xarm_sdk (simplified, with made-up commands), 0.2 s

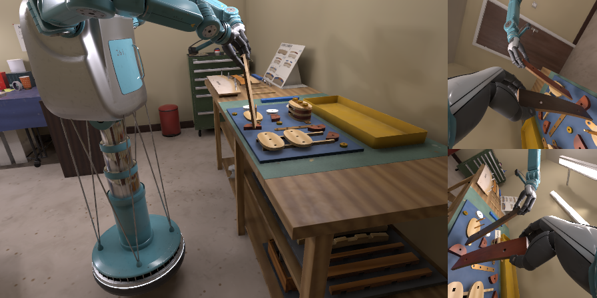R 571 -89 1155, 49 30 -82, 13 90 41, 37, tips 17 22 124, 21 80 125, 5 67 124. L 576 119 1161, 42 -29 -86, -5 94 -34, 37, tips 16 -19 125, 20 -78 125, 5 -64 122. Base. Camera 604 -1039 1266, -11 90 -41, 99 10 -5
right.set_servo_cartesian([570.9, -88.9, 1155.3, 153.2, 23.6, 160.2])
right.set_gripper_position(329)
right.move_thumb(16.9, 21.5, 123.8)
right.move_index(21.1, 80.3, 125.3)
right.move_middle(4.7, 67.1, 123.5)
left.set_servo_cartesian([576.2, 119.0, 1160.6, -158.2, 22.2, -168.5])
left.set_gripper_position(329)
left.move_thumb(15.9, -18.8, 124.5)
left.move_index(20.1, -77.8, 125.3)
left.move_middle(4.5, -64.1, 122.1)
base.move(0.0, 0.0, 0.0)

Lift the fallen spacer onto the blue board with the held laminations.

right.set_servo_cartesian([570.1, -88.3, 1156.3, 153.2, 23.6, 160.1])
right.set_gripper_position(193)
right.move_thumb(20.3, 51.4, 113.8)
right.move_index(20.0, 50.2, 117.4)
right.move_middle(5.0, 66.6, 123.4)
left.set_servo_cartesian([576.0, 118.7, 1160.9, -158.1, 22.2, -168.5])
left.set_gripper_position(197)
left.move_thumb(19.1, -46.8, 117.5)
left.move_index(20.3, -50.8, 118.3)
left.move_middle(4.9, -63.3, 122.1)
